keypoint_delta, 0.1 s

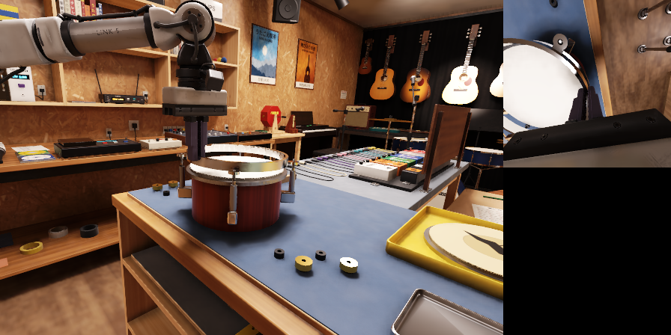R -101 104 510, 0 100 1, -72 0 -70, 6. Base. Camera 263, 1 24 97, 100 -5 0

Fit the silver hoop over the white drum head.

R500500500496500496505500505 B500500500
